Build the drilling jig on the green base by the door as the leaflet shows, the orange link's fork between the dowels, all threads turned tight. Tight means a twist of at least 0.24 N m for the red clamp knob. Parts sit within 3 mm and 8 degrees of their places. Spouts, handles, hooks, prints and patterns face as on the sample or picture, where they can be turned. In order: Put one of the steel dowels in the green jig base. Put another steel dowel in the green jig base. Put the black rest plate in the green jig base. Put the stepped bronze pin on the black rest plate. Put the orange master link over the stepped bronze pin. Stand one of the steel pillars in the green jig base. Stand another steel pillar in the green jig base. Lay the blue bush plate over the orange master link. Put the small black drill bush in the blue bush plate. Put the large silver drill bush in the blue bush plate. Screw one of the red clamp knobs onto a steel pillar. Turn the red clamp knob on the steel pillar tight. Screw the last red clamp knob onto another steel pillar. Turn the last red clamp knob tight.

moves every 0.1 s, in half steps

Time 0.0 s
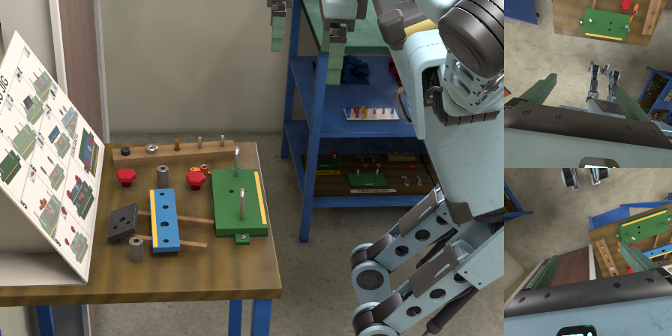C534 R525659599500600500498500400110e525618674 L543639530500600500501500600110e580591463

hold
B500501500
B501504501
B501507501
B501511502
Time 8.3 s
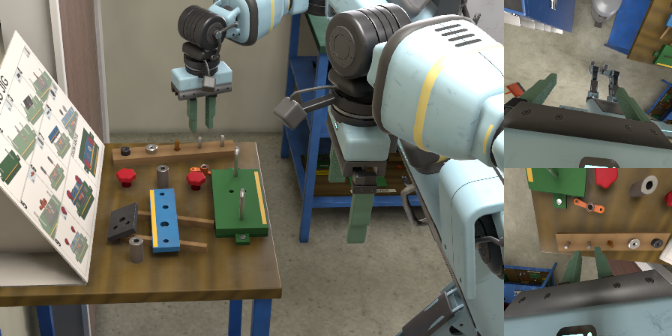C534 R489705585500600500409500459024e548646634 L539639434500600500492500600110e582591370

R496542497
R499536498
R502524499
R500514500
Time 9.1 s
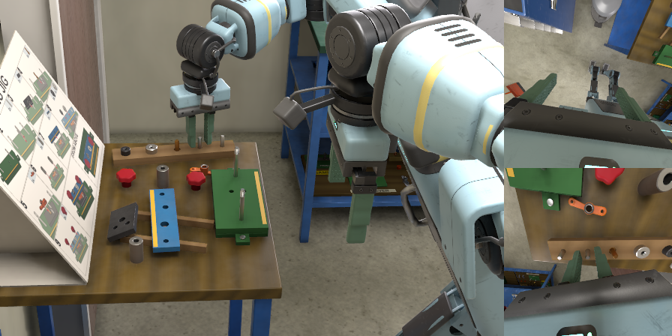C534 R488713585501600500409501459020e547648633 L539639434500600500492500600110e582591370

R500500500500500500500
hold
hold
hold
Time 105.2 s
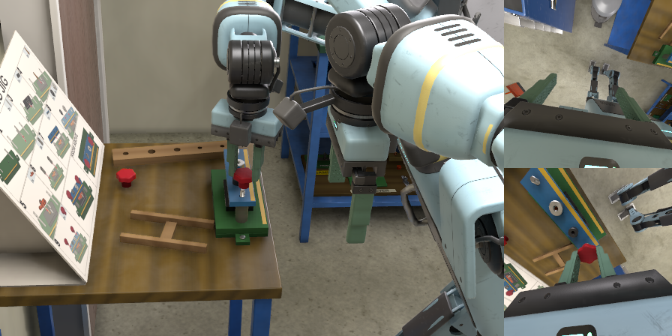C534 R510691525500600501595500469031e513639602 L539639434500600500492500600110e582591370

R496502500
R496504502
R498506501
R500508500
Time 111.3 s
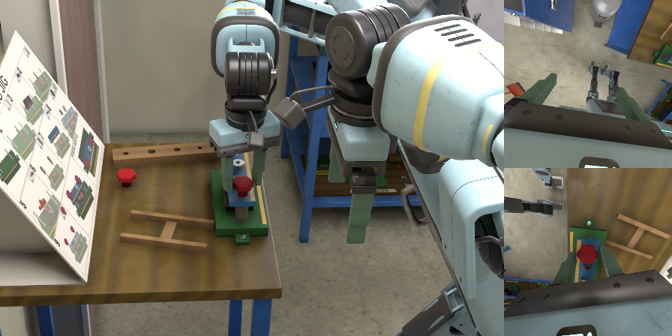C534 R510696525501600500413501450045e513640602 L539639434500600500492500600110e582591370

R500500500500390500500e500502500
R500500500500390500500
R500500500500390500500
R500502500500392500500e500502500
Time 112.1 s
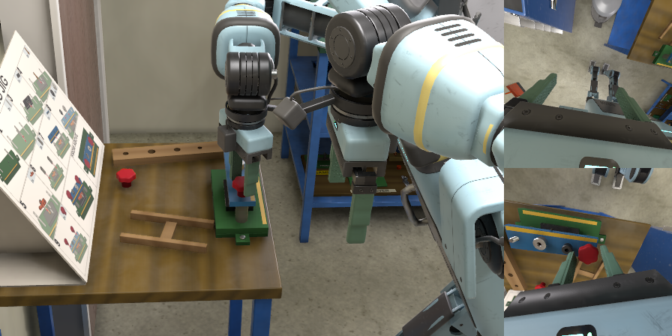C534 R510696525500600500553500415045e513642602 L539639434500600500492500600110e582591370

R500500500500398500500
R500500500500436500500
R500500500500476500500
hold
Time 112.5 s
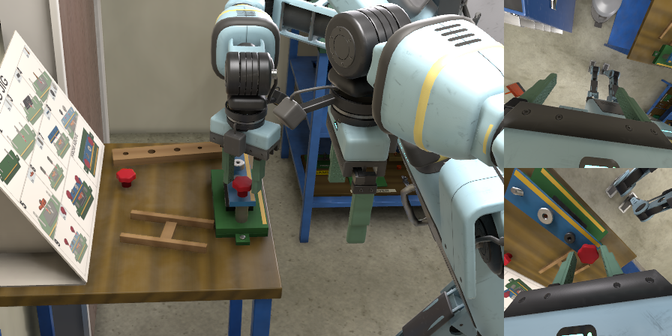C534 R510696525500600500587500450045e513642602 L539639434500600500492500600110e582591370

R500500500500500500460
R500500500500502500460
R500500500500500500460
hold
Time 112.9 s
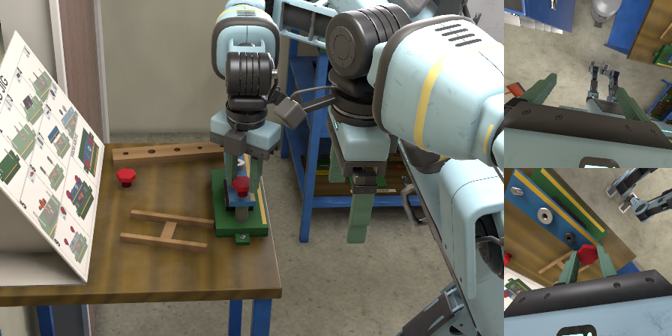C534 R510696525500600500587500451033e513642602 L539639434500600500492500600110e582591370

hold
hold
R498500501500548500500
R498500501500594500500e500494496
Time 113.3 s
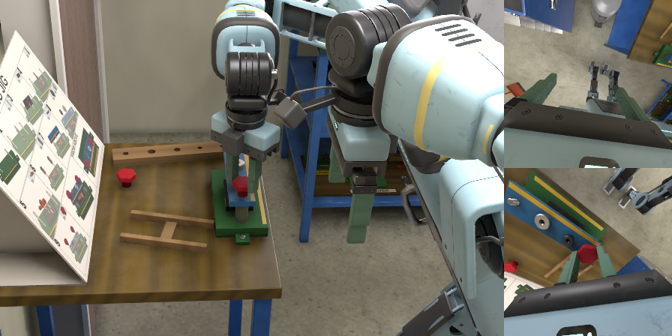C534 R510696525501600500580500440033e513642602 L539639434500600500492500600110e582591370

R498500501500612500500
R498500501500614500500
R498500501500614500500e500494496
R498500501500614500500
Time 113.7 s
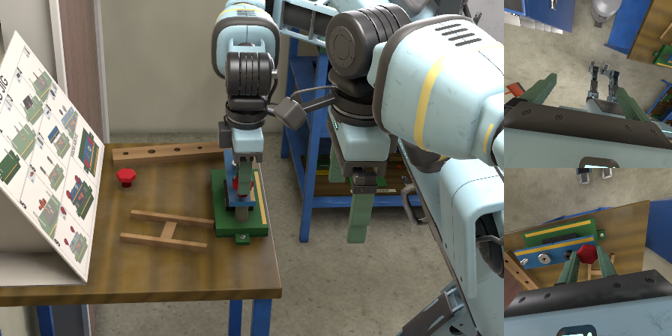C534 R510696525500600500500500400033e513641602 L539639434500600500492500600110e582591370

R498500501500614500500
R498500501500614500500e500494500
R498500501500614500500
R498500501500614500500
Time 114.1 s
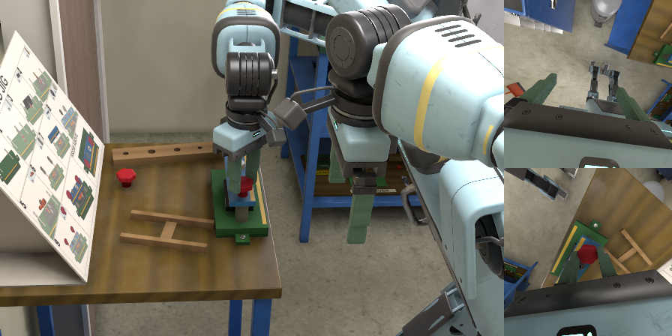C534 R510697525500600500426500432033e513640602 L539639433500600500492500600110e582591370

R498500501500614500500e501490497
R498500501500614500500
R498500501500614500500
R498500501500614500500
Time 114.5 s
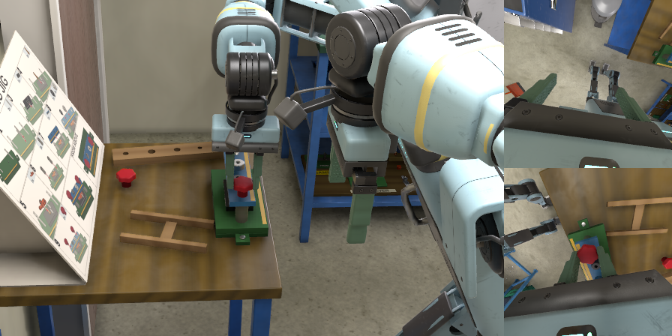C534 R510697525500600500400500498033e513639602 L539639434500600500492500600110e582591370

R498500501500614500500e500492496
R498500501500614500500
R498498501500616500500
R498498501500614500500e500492496
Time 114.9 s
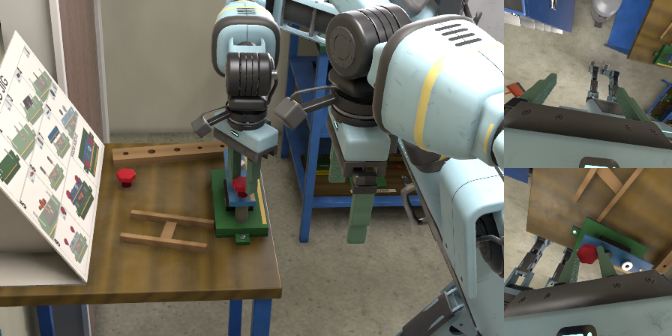C534 R510697525501600500440500580033e513639602 L539639433500600500492500600110e582591370

R498498501500614500500
R498498501500614500500
R498498501500614500500e500492496
R498498501500614500500
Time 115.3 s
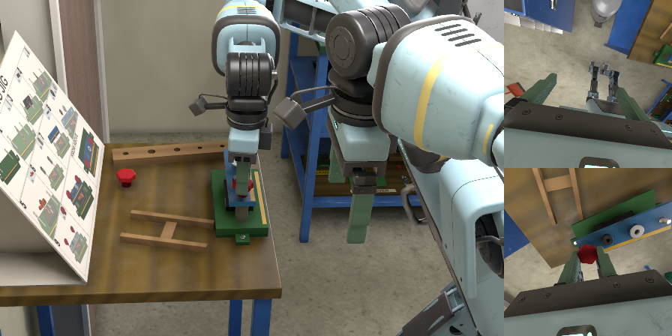C534 R510697525501600500519500598033e513637602 L539639434500600500492500600110e582591370

R498498501500614500500
R498498501500614500500e501490497
R498498501500614500500
R498498501500608500500
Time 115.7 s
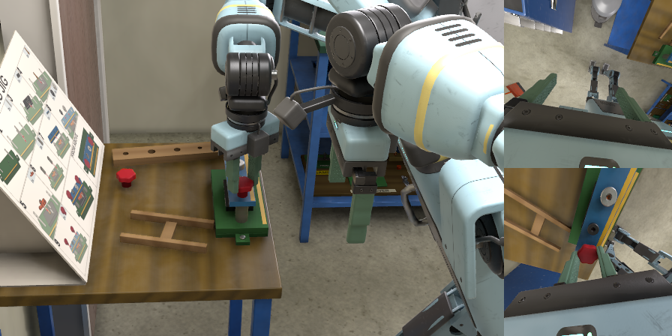C534 R510697525501600500585499553033e513636602 L539639433500600500492500600110e582591370

R498498501500570500500
hold
hold
hold
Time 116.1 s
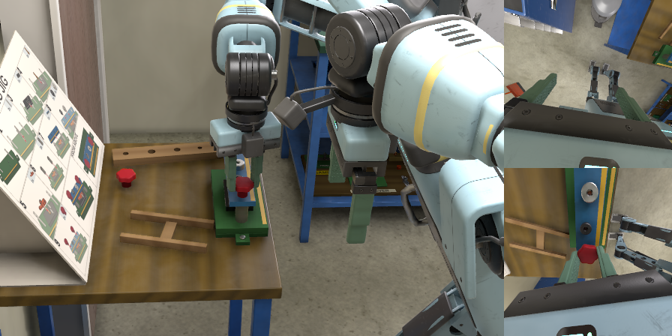C534 R510697525501600500594499534033e513636602 L539639433500600500492500600110e582591370

R498498501500500500513
hold
hold
hold
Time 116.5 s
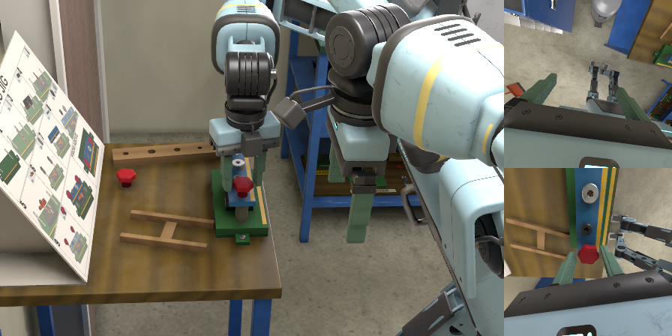C534 R510696525501600500594499534046e513636602 L539639434500600500492500600110e582591370

R500500500500476500500
R500500500500434500500e500498500
R500500500500402500500
R500500500500392500500
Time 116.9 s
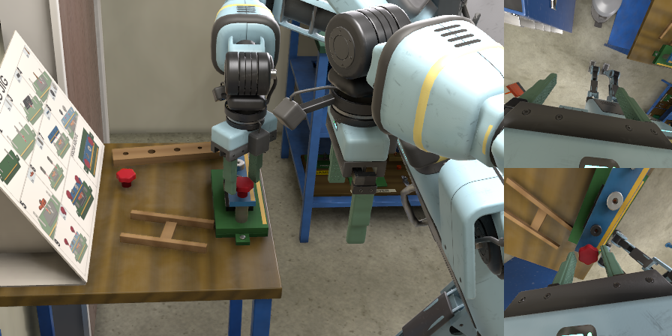C534 R510696525501600500572499569046e513636602 L539639434500600500492500600110e582591370

R500500500500390500500e500504500
R500500500500392500500
R500500500500392500500
R500502500500390500500e499504498
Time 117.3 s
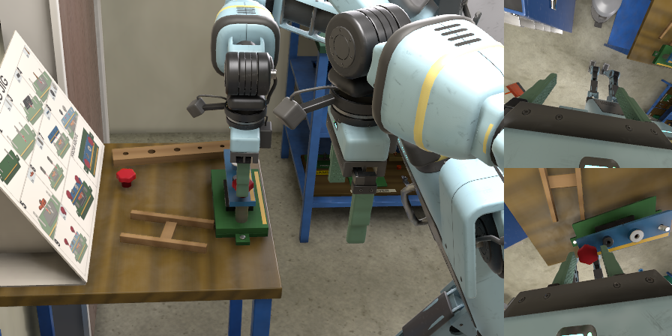C534 R510696525501600500500500600046e513637602 L539639434500600500492500600110e582591370

R500500500500390500500
R502500499500390500500
R500500500500390500500
R500500500500392500500e500500500
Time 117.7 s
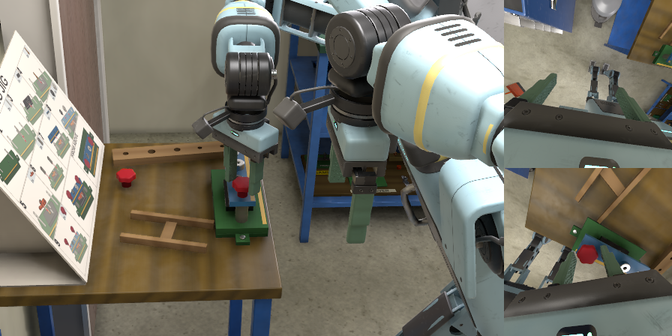C534 R510696525500600500428500569046e513639602 L539639434500600500492500600110e582591370

R500500500500392500500
R500500500500390500500
R500500500500390500500
R500500500500390500500e500502500
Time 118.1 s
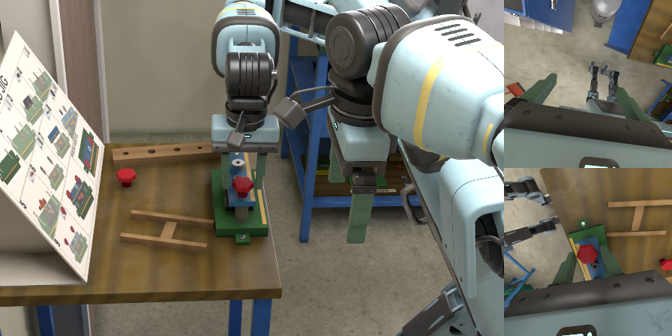C534 R510696525500600500401500486046e513640602 L539639434500600500492500600110e582591370

R500500500500390500500
R500500500500390500500
R500500500500392500500e500504500
R500500500502392499500
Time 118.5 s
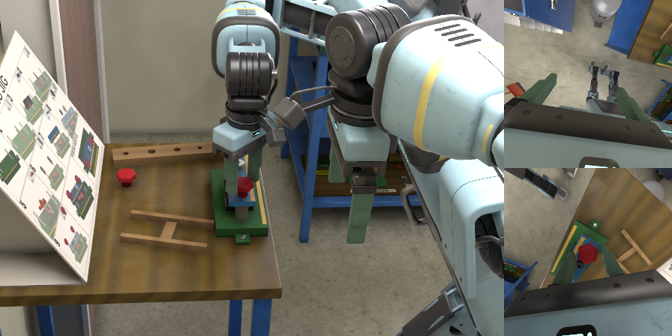C534 R510697525500600500441500419046e513640602 L539639434500600500492500600110e582591370

R500500500502390499500
R500500500499390498500e501504502
R500500500499392498500
R500500500500392500500
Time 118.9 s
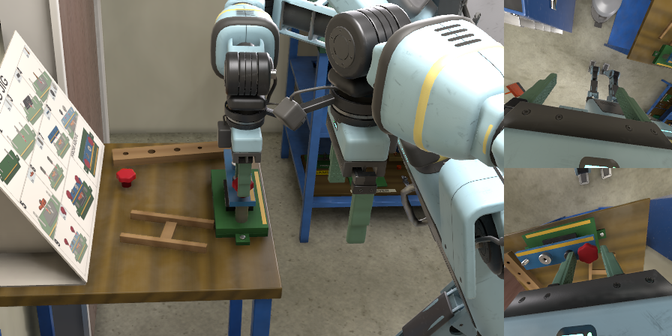C534 R510696525501600500518500402046e513641602 L539639434500600500492500600110e582591370

R500500500500392500500e500500500
R500500500500390500500
R500500500500414500500
R500500500500458500500
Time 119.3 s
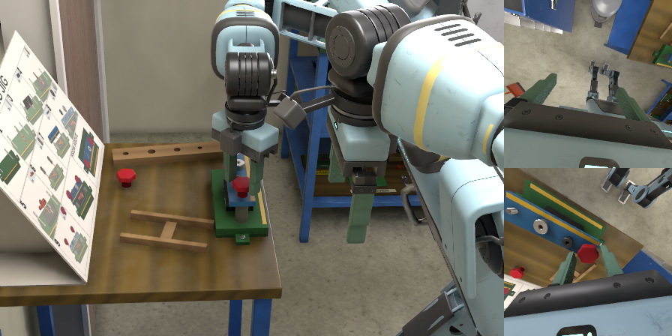C534 R510696525501600500576500435046e513642602 L539639434500600500492500600110e582591370

hold
hold
R500500500500500500460
R500500500500500500460
R500500500500500500460
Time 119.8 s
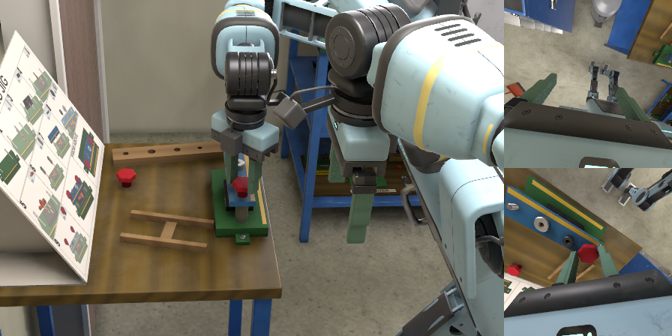C534 R510696525501600500577500436034e513642602 L539639434500600500492500600110e582591370

R498500501500500500490
R498500501501524502490
R498500501501568502490e500492500
R498500501500598500490
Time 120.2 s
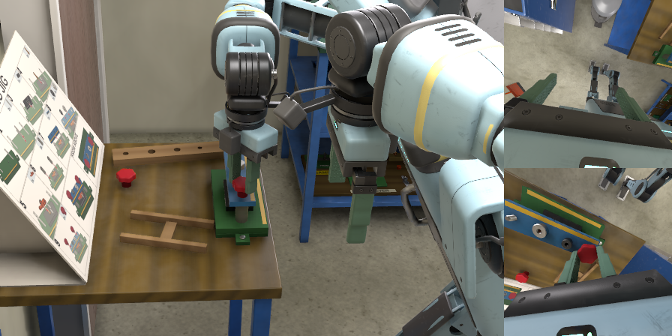C534 R510696525501600500568500426032e513642602 L539639434500600500492500600110e582591370

R498500501501608502500
R498500501501610502500e500492500
R500500500500610500500
R500500500502610499500
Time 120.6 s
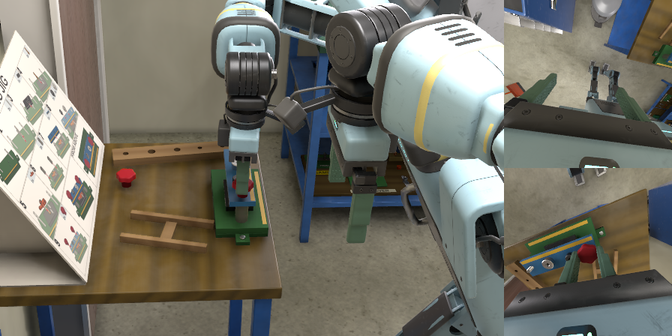C534 R510696525500600500485500401032e513641602 L539639434500600500492500600110e582591370

R500500500502610499500e498494496
R500500500500610500500
R500500500502610499500
R500500500502608499500e499492498
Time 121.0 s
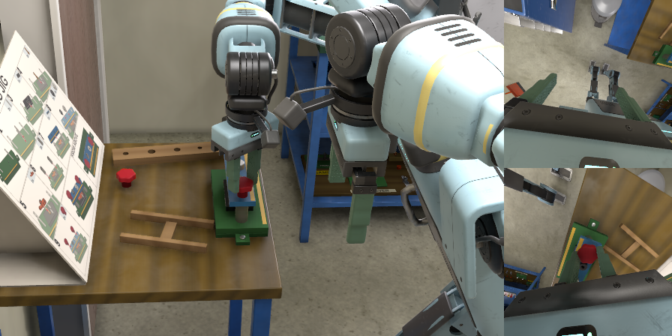C534 R510697525500600500418500443032e513640602 L539639434500600500492500600110e582591370

R498500501500610500500
R498500501500610500500
R498500501502610499500e498496496
R497500499500610500500
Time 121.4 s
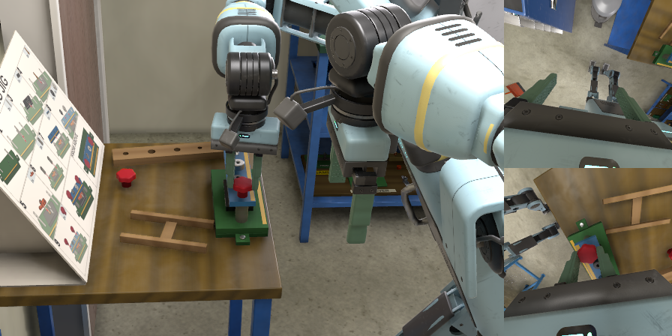C534 R510697525500600500401500510032e513639602 L539639434500600500492500600110e582591370

R497500499500610500500e500492500
R497498499500610500500
R498498501500610500500
R498498501500610500500e501494502
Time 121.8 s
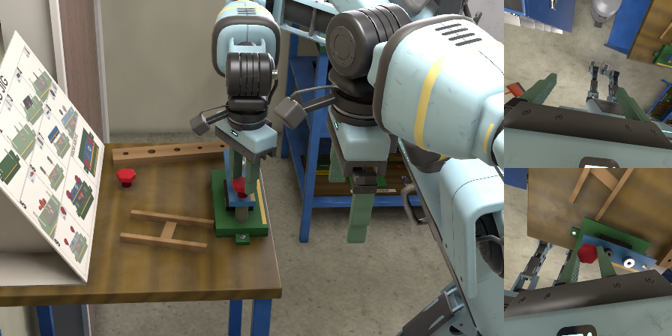C534 R510697525500600500447500585032e513638602 L539639434500600500492500600110e582591370

R498498501500610500500
R497498499500610500500
R498498501500610500500e501492497
R498498501501596502500
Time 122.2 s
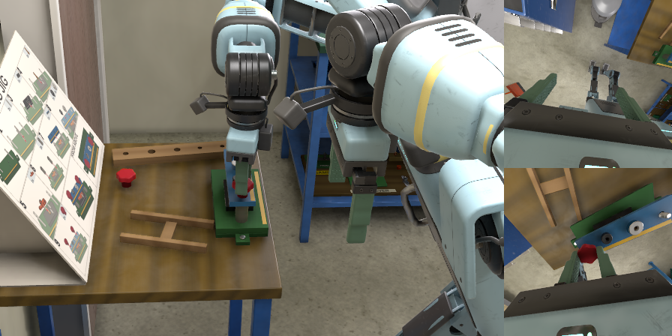C534 R510697525501600500525499597032e513637602 L539639434500600500492500600110e582591370

R498498501501576502500
R498498501501548502500
R498498501500522500500
hold
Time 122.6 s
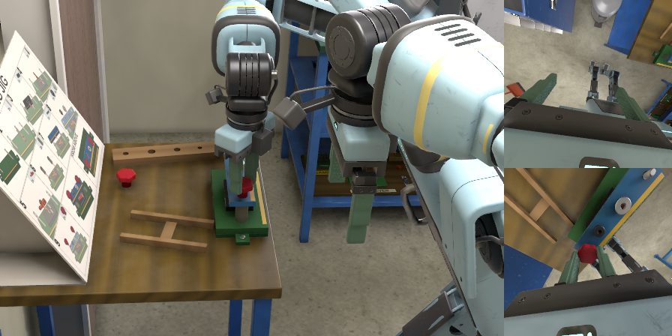C534 R510697525501600500559499580032e513637602 L539639434500600500492500600110e582591370

hold
R498498501501530502500e501490502
R498498501501564502500
R498498501501576502500
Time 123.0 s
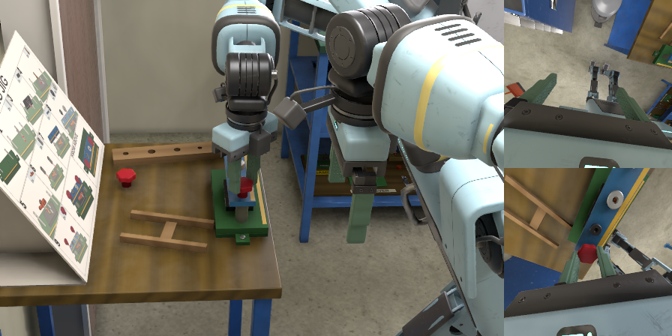C534 R510697525501600500576499565032e513636601 L539639433500600500492500600110e582591370

R498498501501572502500
R498498501500546500500
hold
hold
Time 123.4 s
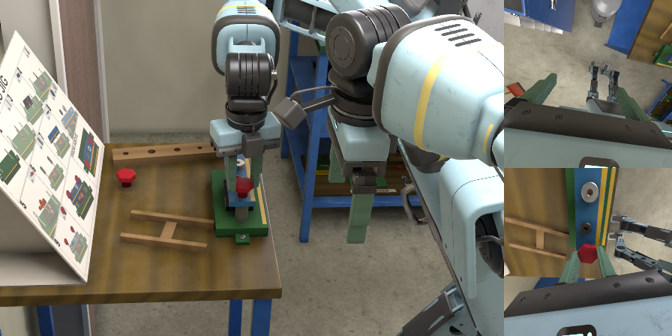C534 R510697525501600500594499535032e513636602 L539639433500600500492500600110e582591370

hold
R498498501501500502514
hold
hold
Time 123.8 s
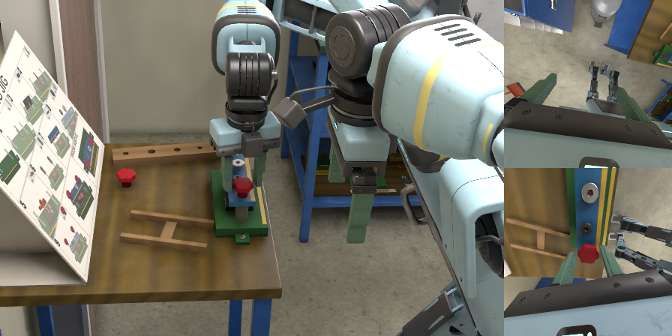C534 R510696525500600501594500534046e513636601 L539639434500600500492500600110e582591370

hold
R500500500500476500500e501494502
R500500500500434500500
R500500500500404500500
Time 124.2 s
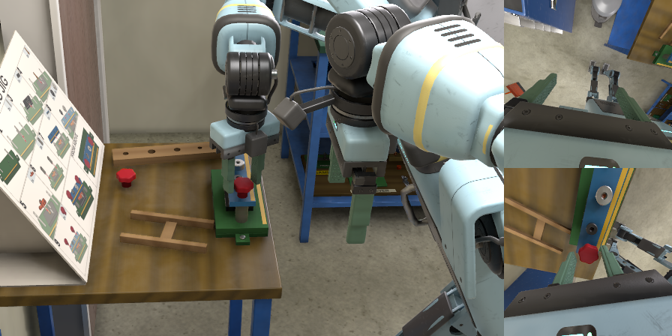C534 R510696525500600500579500562046e513636602 L539639434500600500492500600110e582591370

R500500500500394500500
R500500500500394500500e500504500
R501500502502394499500
R500500500502394499500
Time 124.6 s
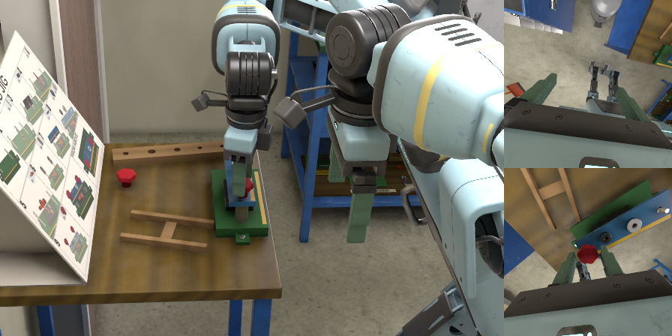C534 R510696525500600501512499599046e513637602 L539639434500600500492500600110e582591370

R500502500500394500500e500502500
R500500500500394500500
R500498500500394500500
R500500500499392498500
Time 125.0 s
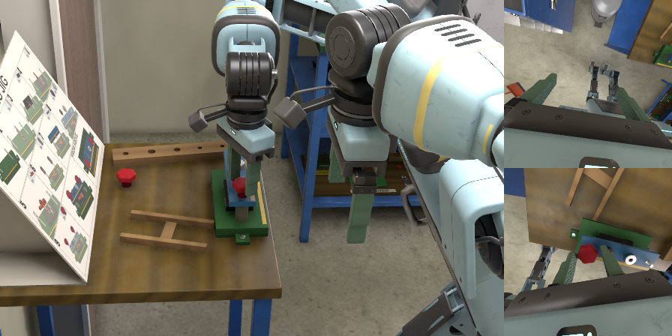C534 R510696525500600501446499584046e513638602 L539639434500600500492500600110e582591370

R500500500499394498500e501504502
R500500500500394500500
R500500500500394500500
R502502499500394500500e499504498
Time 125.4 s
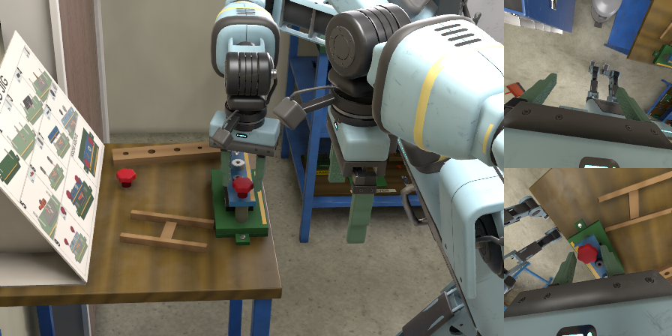C534 R510696525501600500402500522046e513639602 L539639434500600500492500600110e582591370

R500500500500394500500
R500500500500416500500
R500500500500458500500
hold
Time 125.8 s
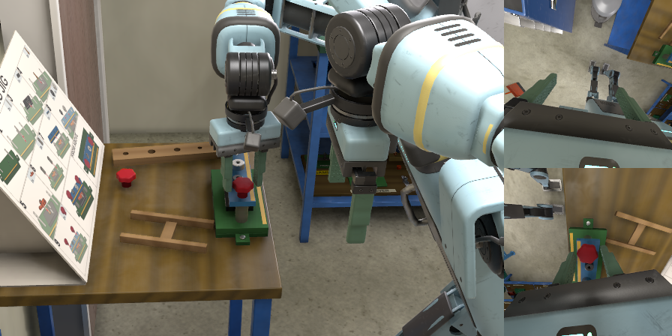C534 R510696525500600500406500465046e513640602 L539639434500600500492500600110e582591370

hold
R500500500500500500460
R500500500500500500460
R500500500500500500461
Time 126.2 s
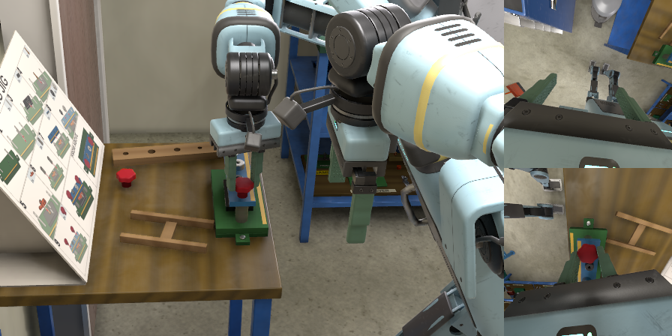C534 R510697525500600500406501465033e513640602 L539639434500600500492500600110e582591370

hold
R498500501500514500500
R498500501500538500500e501492497
R498500501500554500500
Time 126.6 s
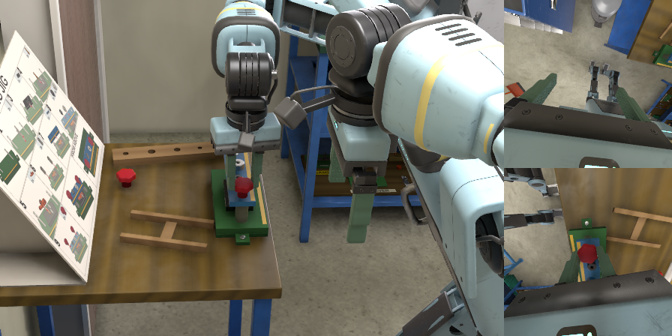C534 R510697525501600500402501482031e513640602 L539639434500600500492500600110e582591370

R498500501500558500500
R498500501500546500500
R498500501500524500500
hold
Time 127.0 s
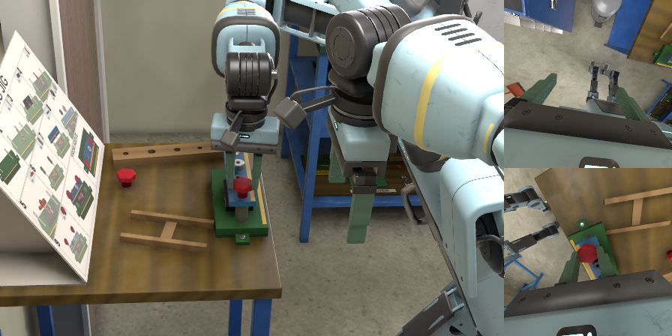C534 R510697525501600500400501508031e513639602 L539639434500600500492500600110e582591370

hold
R498500501500538500500
R498500501500578500500e500492496
R498500501500594500500
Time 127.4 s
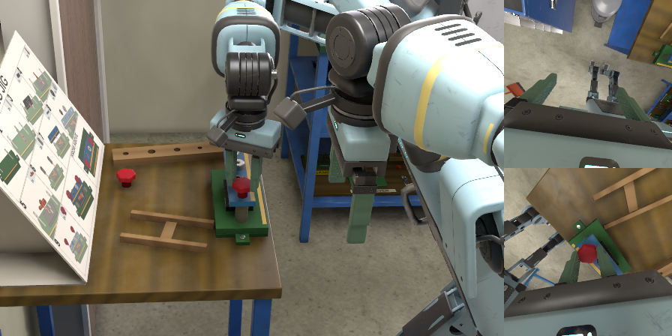C534 R510697525501600500410500543031e513639602 L539639434500600500492500600110e582591370

R498500501500588500500
R498500501500556500500
R498498501500522500500
hold
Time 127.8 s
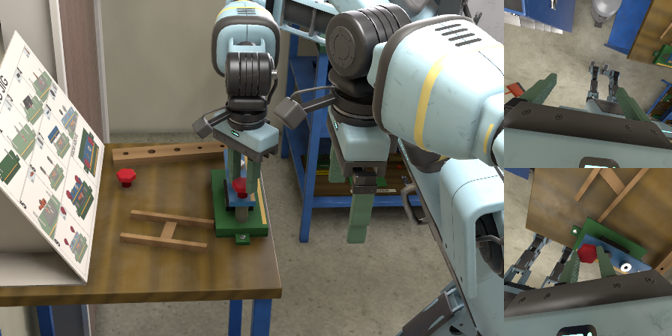C534 R510697525501600500429500570031e513639602 L539639434500600500492500600110e582591370

hold
R498498501500540500500
R498498501501578502500e500492500
R498498501501594502500
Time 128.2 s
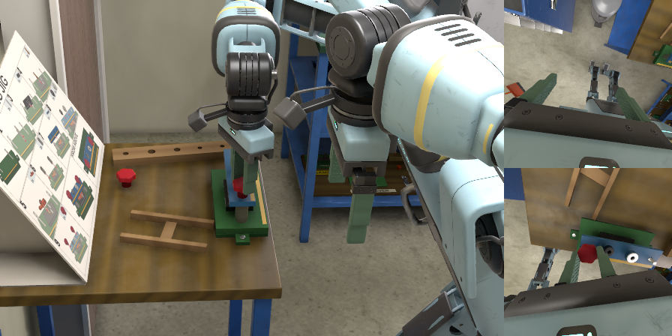C534 R510697525501600500451500587031e513638602 L539639434500600500492500600110e582591370

R498498501500588500500
R498498501500556500500
R498498501501522502500
hold
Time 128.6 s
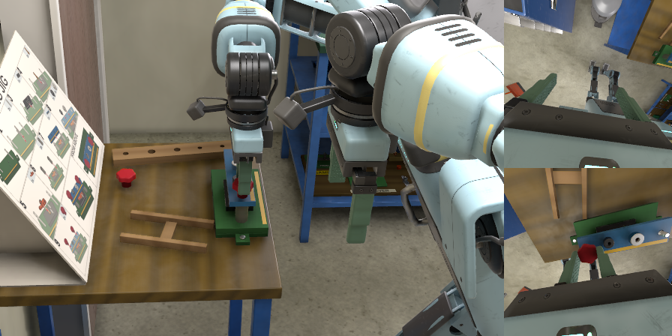C534 R510697525501600500492500600031e513638602 L539639434500600500492500600110e582591370

hold
R498498501500538500500e501490497
R498498501500576500500
R498498501501592502500
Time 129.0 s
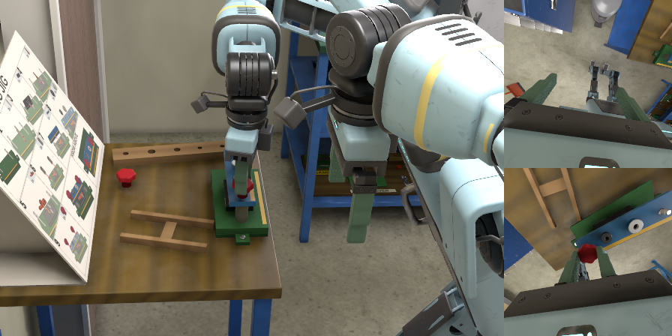C534 R510697525501600500527500596031e513637602 L539639434500600500492500600110e582591370

R498498501500588500500
R498498501500556500500e500492496
hold
R498498501500504500500
